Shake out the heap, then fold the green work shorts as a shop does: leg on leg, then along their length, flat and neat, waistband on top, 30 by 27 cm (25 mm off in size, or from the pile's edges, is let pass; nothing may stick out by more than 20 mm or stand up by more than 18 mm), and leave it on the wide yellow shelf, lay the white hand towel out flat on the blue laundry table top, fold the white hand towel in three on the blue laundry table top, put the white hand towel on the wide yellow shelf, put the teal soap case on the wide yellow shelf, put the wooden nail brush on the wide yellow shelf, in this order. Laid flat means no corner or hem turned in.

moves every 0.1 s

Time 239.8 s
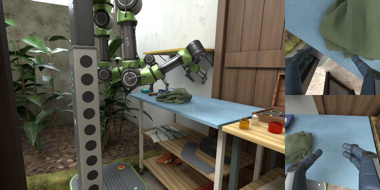C510 R583523501552571548568500426051t500465645i512534646m488534647e488517474 L532548556502600501589499454094t500556645i512444647m488444647e433517571

L500508501499501499500t500488500i500511500m500511500
L499508501499502498500t500487500i500512500m500512500
L499508501498502498500t500488500i500512500m500512500
L500508501t500488500i500512500m500512500
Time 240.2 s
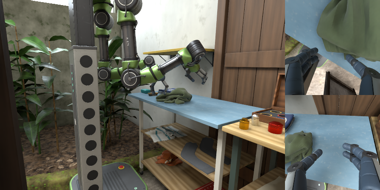C510 R583523501552571548568500426051t500465645i512534646m488534647e488517474 L532551556504600500588496452067t500542645i512457647m488457647e431517572

L500508502499501499500t500495500i500511500m500511500
L500508501499501499500t500495500i500505500m500505500
L499508501498502498500t500499500i500501500m500501500
L499508501t500494499i500502499m500502499
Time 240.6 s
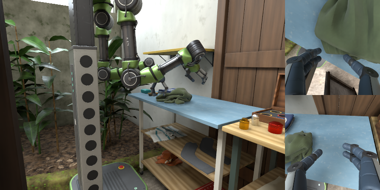C510 R583523501552571548568500426051t500465645i512534646m488534647e488517474 L532554557505600498587494451056t500536645i512464647m488464647e430517572

L500507501t500499500i500502500m500502500
L500505501499501499500t500496500i500504500m500504500
Lt500501500i500501500m500501500
Lt500501500
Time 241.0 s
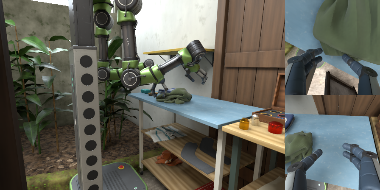C510 R583523501552571548568500426051t500465645i512534646m488534647e488517474 L532555557506600497586493450050t500533645i512466647m488466647e429517572

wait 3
L499500500
L499502500
L499504500
L499505500
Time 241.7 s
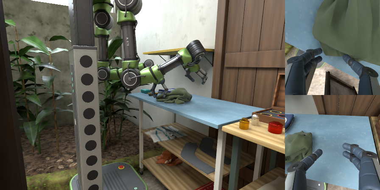C510 R583523501552571548568500426051t500465645i512534646m488534647e488517474 L532556557506600496586493450052t500535645i512466646m488466646e429517572

L499505500
L499504500
L499504500
L499504500
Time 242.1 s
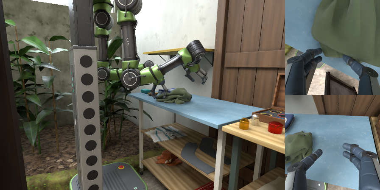C510 R583523501552571548568500426051t500465645i512534646m488534647e488517474 L532558557506600496586493450052t500535645i512466646m488466646e429517572

L499505500
L499505500
L499505500
L499505500
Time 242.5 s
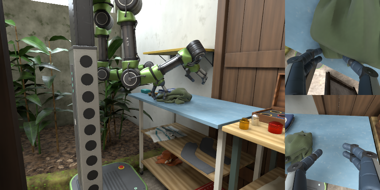C510 R583523501552571548568500426051t500465645i512534646m488534647e488517474 L532560557506600496586493450052t500535645i512466646m488466646e428517572

L499505500
L499505500
L499504500
L498504500
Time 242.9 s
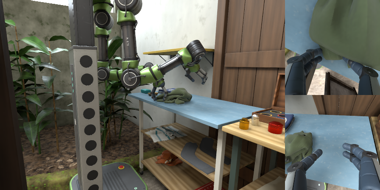C510 R583523501552571548568500426051t500465645i512534646m488534647e488517474 L532562557506600496586493450052t500535645i512466646m488466646e428517572

L498504500
L499505500
L499504500
L499499500
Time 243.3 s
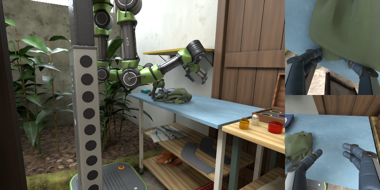C510 R583523501552571548568500426051t500465645i512534646m488534647e488517474 L532563557506600496586493450052t500535645i512466646m488466646e428517572

Lt500500501
Li500500501m500500501
L499500500
hold
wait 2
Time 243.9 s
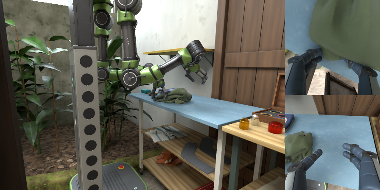C510 R583523501552571548568500426051t500465645i512534646m488534647e488517474 L532562557506600496586493450052t500535646i512466647m488466647e428517572

hold
L499502500502499502500
L500503500503499505500i500500499m500500499
Lt500500499
L499502500502500503500
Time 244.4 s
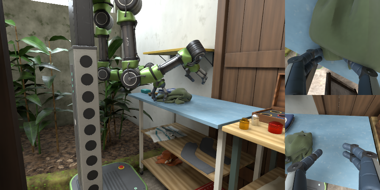C510 R583523501552571548568500426051t500465645i512534646m488534647e488517474 L532563557503600498587497450052t500535646i512466646m488466646e430517572

hold
hold
Li500500501m500500501
Lt500499501
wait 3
Lt500497501i500503500m500503500
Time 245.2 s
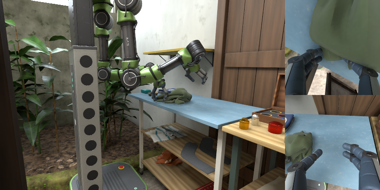C510 R583523501552571548568500426051t500465645i512534646m488534647e488517474 L532563557503600499587497450052t500535645i512466647m488466647e430517572

Lt500495501i500506500m500506500
Lt500495500
Lt500494500i500506500m500506500
Lt500494500i500506500m500506500
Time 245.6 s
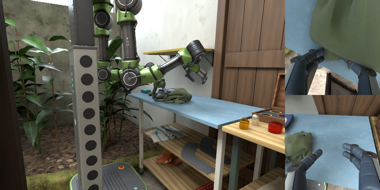C510 R583523501552571548568500426051t500465645i512534646m488534647e488517474 L533562557503600499587497450043t500532646i512472647m488472647e430517572

Li500506500m500506500
Lt500500499i500506500m500506500
Li500506500m500506500
Lt500501500i500506500m500506500
